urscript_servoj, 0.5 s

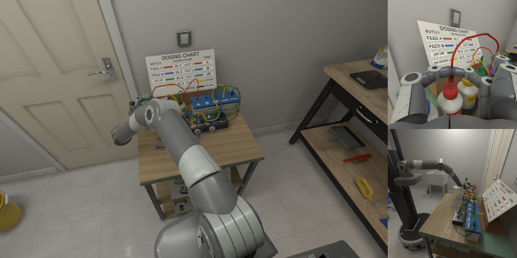R joints 2 82 29 68 86 -122 91, 838 -50 959, 58 -81 11, -81 -58 0, 0, tips 0 -12 158, 30 95 177, 0 8 161, -30 95 176. Torso joints 799. Base. Head -28 50. Camera 8 121 1664, 57 -30 -77, -46 -89 0
servoj([0.0282, 1.4319, 0.5142, 1.1853, 1.4934, -2.1358, 1.5805])
rq_move(255)
set_thumb([0.000, -0.012, 0.158])
set_index([0.030, 0.095, 0.177])
set_middle([0.000, 0.008, 0.161])
set_ring([-0.030, 0.095, 0.176])
set_torso([0.799])
set_base([0.000, 0.000, 0.0000])
set_head([-0.4805, 0.8779])

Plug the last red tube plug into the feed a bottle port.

servoj([0.0184, 1.4624, 0.5053, 1.1543, 1.4850, -2.1252, 1.5812])
rq_move(254)
set_thumb([0.000, 0.003, 0.148])
set_index([0.030, 0.096, 0.176])
set_middle([0.000, -0.016, 0.143])
set_ring([-0.030, 0.095, 0.177])
